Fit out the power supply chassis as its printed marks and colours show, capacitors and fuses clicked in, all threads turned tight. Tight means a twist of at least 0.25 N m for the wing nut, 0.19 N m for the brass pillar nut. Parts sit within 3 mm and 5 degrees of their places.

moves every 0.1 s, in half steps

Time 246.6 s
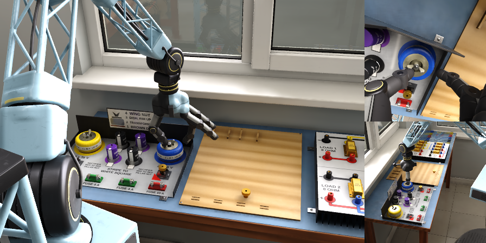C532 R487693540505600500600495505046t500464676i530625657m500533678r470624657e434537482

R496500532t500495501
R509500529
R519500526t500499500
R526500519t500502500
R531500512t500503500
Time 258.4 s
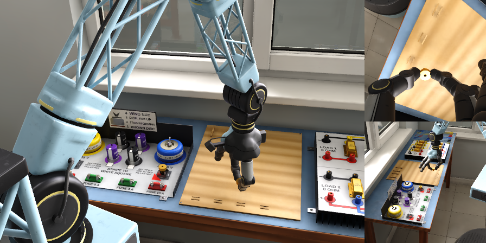C532 R531695488499600504474496596017t500478675i530608669m500519677r470608669e491526445

R388484541500438500500i500492505r500492505
R382498544500434500500i500492504r500492505
R380504544500432502500i500491504r500494503
R380504544500432502500e460496530
R382502544500432500500e458498531
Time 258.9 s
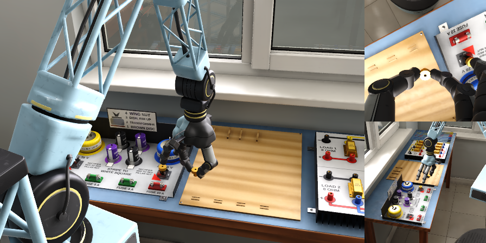C532 R499693500497600502422496562017t500478675i530596675m500519677r470598675e480522449

R382502544500432500500i500498501r500498501e462500530
R382502542500434502500e464504530
R382504544500434502500
R380504546500432502500
R380504544500432502500
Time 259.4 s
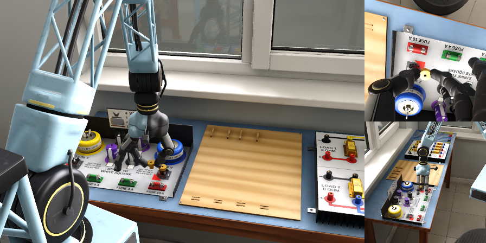C532 R466694512497600499400497502017t500478675i530595676m500519677r470596676e469523458

R382504544500434502500
R382502546502434500500
R382502544502432500500
R380504542500432502500
R382502544500434502500
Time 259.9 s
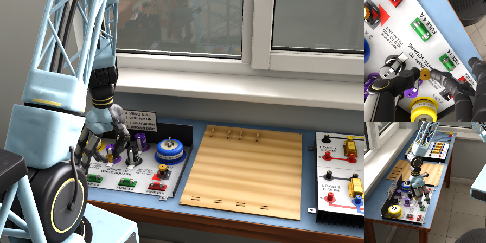C532 R434695524498600497419497442017t500478675i530595676m500519677r470596676e459528469

R384504545502436502500
R386504543502438502500e463532544
R407508535500448502500
R435512522500464500500
R464512512502480500500
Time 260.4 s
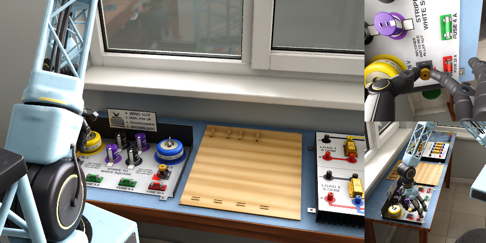C532 R407697534500600496459496409017t500478675i530595676m500519677r470596676e450537480

R487506505502492502500
hold
hold
hold
R500500498
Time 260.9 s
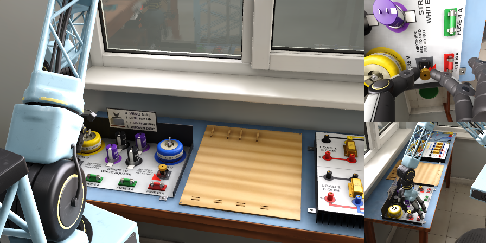C532 R405698534499600496462496408017t500478675i530595676m500519677r470596676e450538481

R502500498
R502502498
R502504498
R502508498
R500512500
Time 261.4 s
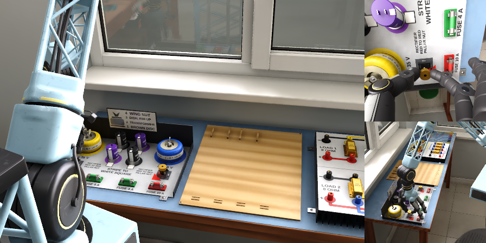C532 R406699534499600496462496408017t500478675i530595676m500519677r470596676e450538482

R500514500
R500512500
hold
R500504500500502500500
R500504500500516500500
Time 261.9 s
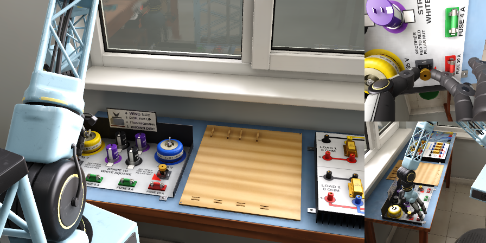C532 R406701534499600496461496408017t500478675i530595676m500519677r470596676e450540483

R500504500500532500500
R500504498500554498500
R500504498500574498500
R498504498500584500500
R500504498500584500500
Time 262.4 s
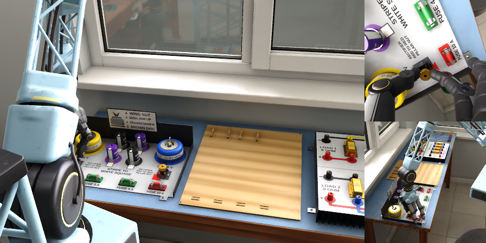C532 R406701534497600498419497441017t500479675i530595676m500519677r470596676e442536481

R500504498500584500500
R498504500500584500500
R500504500500584500500
R500502500500578500500
R500498500500548500500
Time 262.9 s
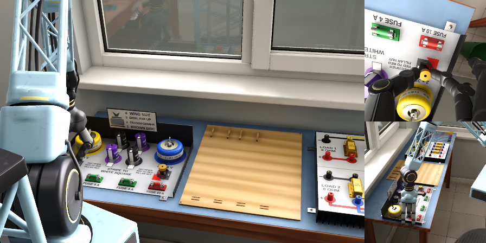C532 R405701533496600500401496514017t500479675i530595676m500519677r470596676e432533479

R500494500500518500500
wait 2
Rt500513495m500479491r500499500
R502498500t500504499m500493498r500499500
Rt500499500m500501500r500501500
R498498500r500501500
R483492494500500504500t500499500
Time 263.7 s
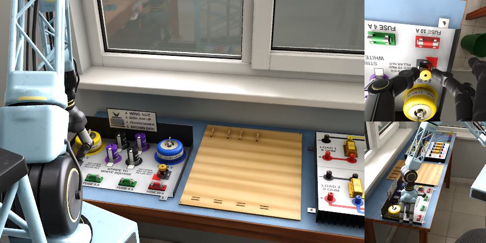C532 R405701533496600501402496522021t500477675i530595676m500521678r470596676e431533478

R467486488501500510500m500500499
R461488487t500500499i500502499m500503500r500502499
R461494493t500501498m500505500
R459500505
R466500518t500506497
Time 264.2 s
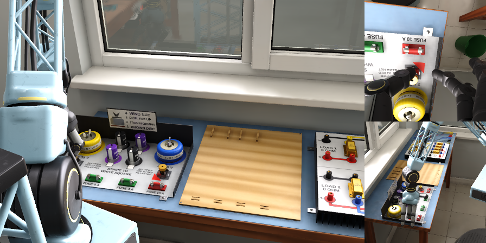C532 R396698531492600501403492522033t500469676i530596675m500524677r470598675e429531477

R476502529502498502500
R490502537t500503499e494514513
R508500535i500504498r500503498e503512512
R517500528t500499501i500507497r500506497e513510510
R528500519t500498502i500512494m500501501r500513492
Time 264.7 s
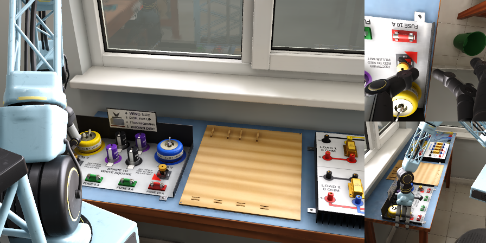C532 R395699539491600501403491521027t500475674i530599674m500525677r470600674e429534480

R533500508t500497502i500511494m500501500
R533500492t500496502i500508495
R529500479t500494502
R520502466t500492503
R507506461t500491503
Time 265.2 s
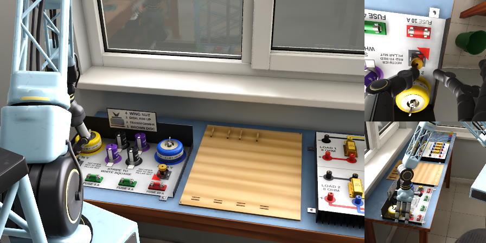C532 R402698538491600502403491521028t500475675i530611667m500526678r470611667e434533478

R493506461t500493502
R482506468
R473506477
R465502488t500502500
R464502502t500505499
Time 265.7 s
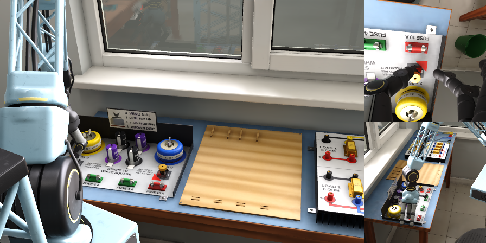C532 R398698531492600501403491522039t500464677i530611667m500526678r470611667e430531476

R466502516t500507499
R476502531t500509498
R489500541t500508498
R507500543t500505499
R519500530
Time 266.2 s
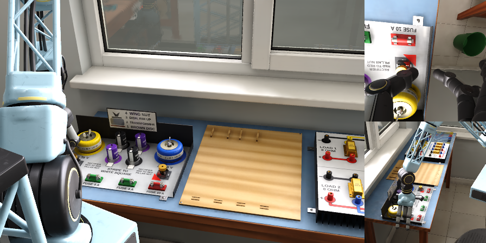C532 R394699538491600501403491522029t500474675i530611667m500526678r470611667e428534479

R526500519t500500501
R533500508
R533500492t500497501
R527500479t500495501
R516502468t500492501
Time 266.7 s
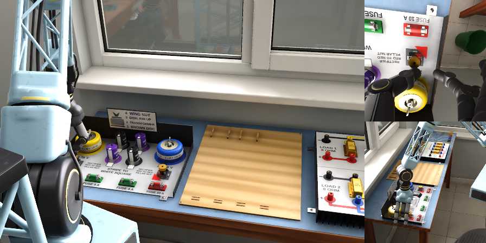C532 R401698540491600502403491521024t500479674i530611667m500526678r470611667e434534479

R507504461t500490502
R493504461t500492502
R482506468
R473506477
R465506486
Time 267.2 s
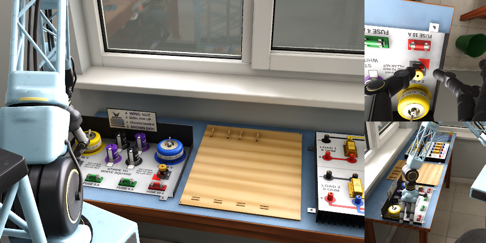C532 R400698532492600502403491521036t500467676i530611667m500526678r470611667e432531476

R464504500t500502500
R466504514t500505500
R474502529t500506499
R487502541t500506499
R507502545t500504499
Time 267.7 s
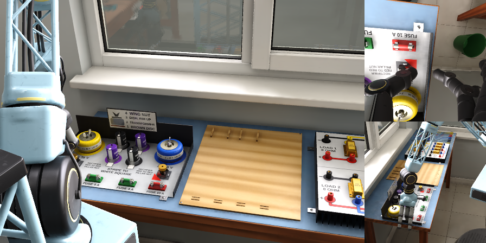C532 R393699535492600501403492522031t500472675i530611667m500526678r470611667e427533478

R518500532t500501500
R526500519
R531500508t500498501
R533500492t500496501
R529500479t500494502
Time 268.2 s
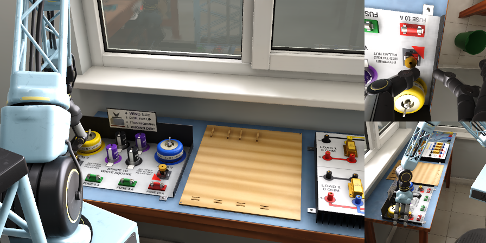C532 R400698540491600502403491521026t500477674i530611667m500526678r470611667e433535480

R518502468t500493502
R507504461t500492502
R493504461t500493502
R482506468
R472506479
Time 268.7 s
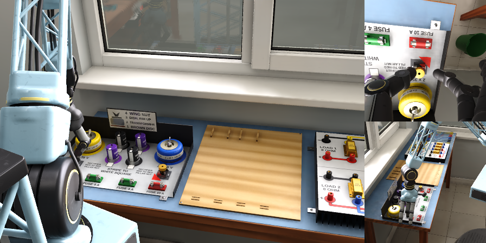C532 R401698532492600502403491521035t500468676i530611667m500526678r470611667e433531477

R467504488
R464502502t500503500
R466502514t500505499
R474502529t500507499
R487504541t500507498
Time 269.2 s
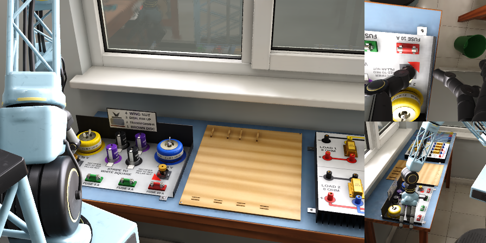C532 R393698532492600500403492522034t500469676i530611667m500526678r470611667e428532477

R505502547t500506499
R518502532i500501500r500501499e509510511
R526500517t500500501e511504505
R532500506e518500500
R533500494t500496501r500501500e521496494
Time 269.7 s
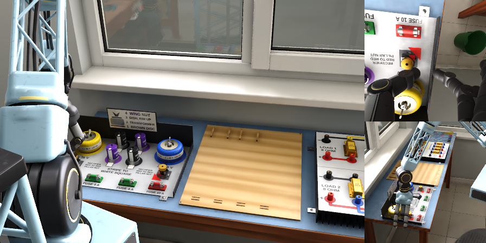C532 R398699541491600501403491521025t500478674i530612667m500526678r470612666e431535480

R531498479t500493501
R520500468t500492501
R508504463t500491501
R499504476t500493501
R497504490
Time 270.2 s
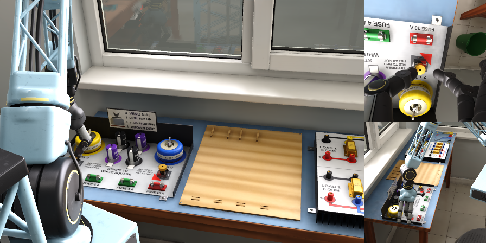C532 R403698535491600502403491521032t500471675i530612667m500526678r470613666e434532477

Rt500497501
hold
R496502496t500500501
R491502487t500501501
R482502478t500503501
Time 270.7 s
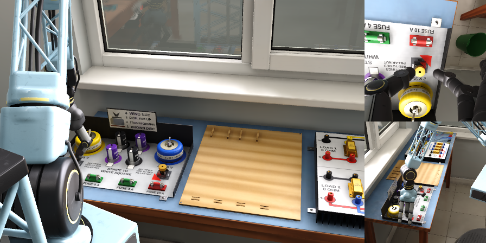C532 R402699534491600501403491521036t500467676i530612667m500526678r470613666e433532477

R473500475t500504500
R466500482t500505499
R462502498t500507499
R464502516
R474500531t500503499i500502499r500501499
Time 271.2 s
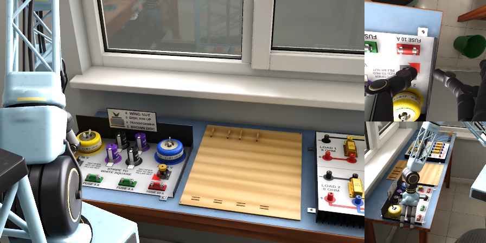C532 R394699532491600501403491521031t500472676i530612667m500526678r470613666e427532477

R489498539t500500499i500506495r500505496
R510500535t500498500i500509493r500508493
R525500527i500509493r500509493
R532500518i500507494r500507494
R537500506t500497501i500503497r500504497
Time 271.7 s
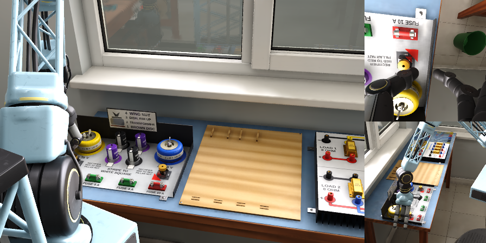C532 R396699540491600501403491521028t500476675i530623658m500526678r470622659e430535480

R537500492t500494502
R531500477t500492502i500505496
R518502466t500491502i500505496
R507504461t500490502
R495504461t500492502
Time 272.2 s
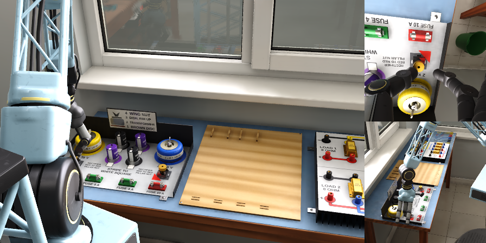C532 R402698536491600502403491521032t500471675i530623658m500526678r470624658e434532478

R484506468
R473504473
R466500480t500501500
R464498498t500503500i500499500
R466500514500492500500t500505499
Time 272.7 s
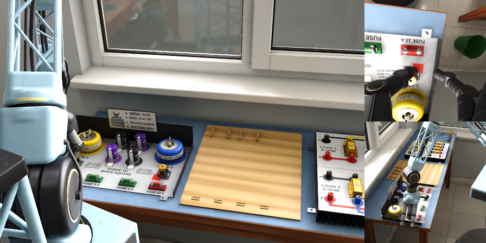C532 R395699530491600502403491521038t500466677i530624658m500526678r470624658e429531476

R479502522500460500500t500505499i500500499
R497500522500428500500t500504499i500501499
R518498518500412502500t500502500e558522521
R529500508500408502500e564522518
R540500499500406500500
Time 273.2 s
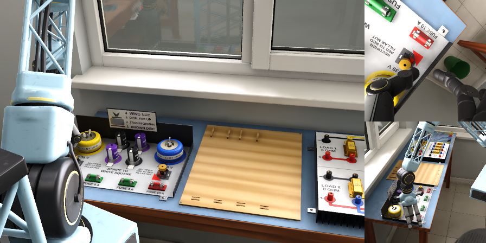C532 R395699534492600496409491460027t500476675i530624657m500526678r470624658e438536481

R549502492500408500500t500494501
R547510492502408498500t500493502
R543518495504416496500t500492502
R524516501504448496500t500493502
R508506501502482498500t500498500
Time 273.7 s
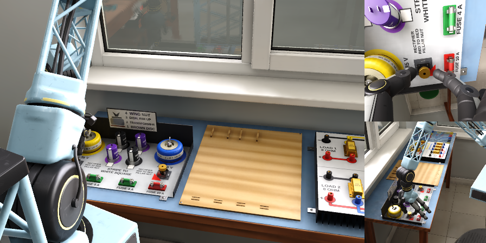C532 R405701534498600495461495408034t500469676i530624657m500526678r470624658e451541483

Rt500501500i500501500r500501499
hold
hold
hold
Rt500503500m500499501
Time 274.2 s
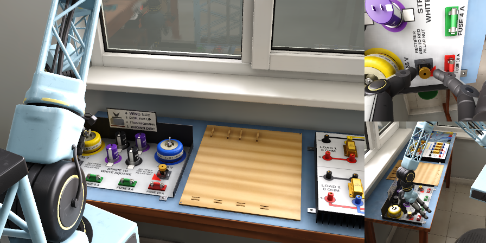C532 R405701534499600495462495408033t500470676i530625657m500526678r470625657e451540483

Rt500506500m500496501
Rt500509499m500492500
Rt500508500m500490500
Rt500502500m500494500
Rt500502499m500499499
Rt500512495i500498502m500484493r500497503
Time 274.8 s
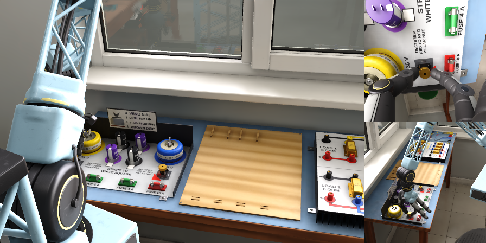C532 R405701534499600495462495408021t500476677i530625657m500520679r470625657e451540483

Rt500522490i500494505m500469484r500493506
R500500500500504500500t500529486i500491508m500460477r500493506
R500498500500528500500t500528487i500492507r500492506
R500498498500552500500i500492506m500461478r500492506
R500498498500564500500i500492506r500492506
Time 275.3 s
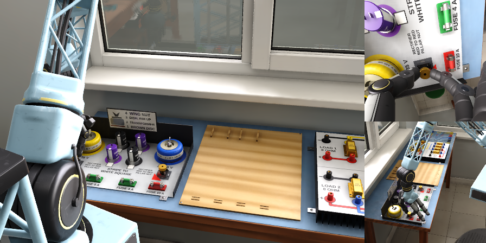C532 R405701534498600496445495417017t500478675i530615666m500518677r470615665e449539483

R500498498500566500500i500494504r500492505
R498498498498564500500r500492505
R498498498498564500500r500492505
R500498498500566500500i500502499r500492505
R498498500500562500500
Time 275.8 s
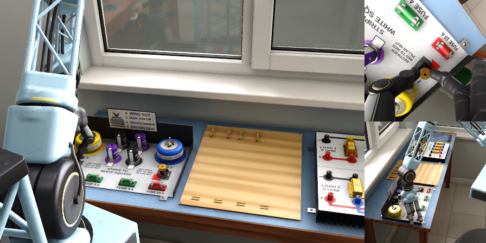C532 R405701533495600497407494464017t500478675i530604673m500519677r470603673e441536481

R498498504500538500500
R497498508
hold
R497498508502500500500
hold
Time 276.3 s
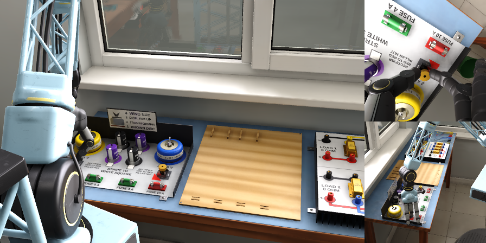C532 R405701533495600498402495480015t500479675i530607671m500518677r470600675e439535480

Rt500520492i500501499m500470486
R497496508t500507497i500501500m500489496
Rt500499500m500500501
R499496508i500501499m500501500
hold
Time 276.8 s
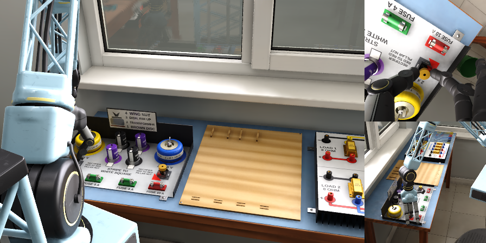C532 R405701534495600498402495480021t500476676i530606671m500521678r470600675e439535480

R500498504t500500499i500499501m500500499
R500494502t500498499i500498502m500501499
R500476502t500494499i500506496m500507499r500508495
R500454500t500489500i500510493m500512500r500514491e499470472
R500424498t500487501i500513490m500513501r500519487
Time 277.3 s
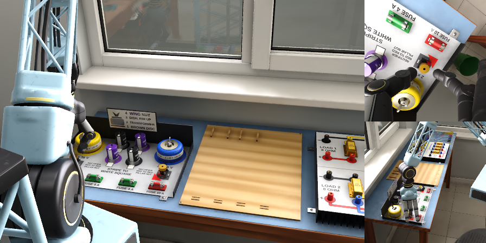C532 R405694534495600498402495480036t500469675i530613667m500529677r470609669e439532477

R500402498t500487501i500512490m500512501r500515490
R502386498500502500500t500488501i500509492m500511501r500511491
R507382495500506500500t500488500i500509492m500512500r500506494
R513386479498522498500t500488500i500507494m500512500r500504496
R525396461498542496500t500487500i500506495m500512500r500503497
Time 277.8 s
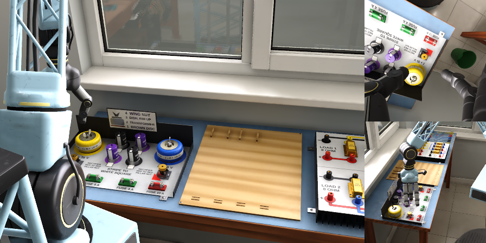C532 R407663531496600500400496492071t500452676i530620661m500546678r470619662e441516456

R537416442499562494500t500487500i500503497m500512500r500503497
R542442433497572494500t500487500i500504496m500512500
R537470444496560496500t500487500i500502498m500512500r500506494
R525490463496540496500t500489500m500511500
R512500481498520498500t500493500
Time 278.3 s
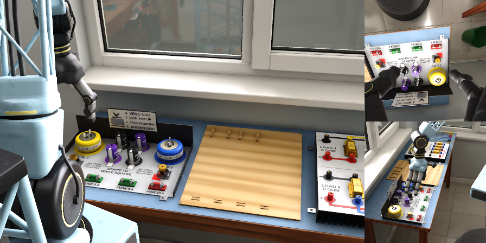C532 R416652517500600500409500541106t500434676i530625657m500564679r470618663e436505435

hold
hold
hold
hold
hold
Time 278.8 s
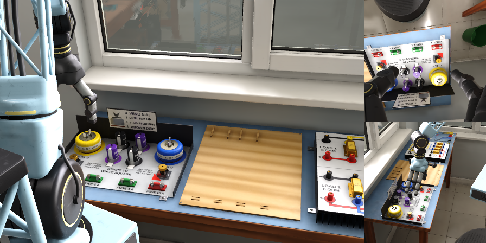C532 R416652517500600500409500542110t500433676i530625657m500566679r470619662e436505435

hold
hold
hold
hold
hold
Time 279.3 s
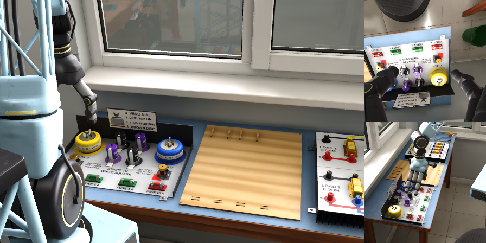C532 R416652517500600500409500542110t500432676i530625657m500566679r470619662e436505435

done
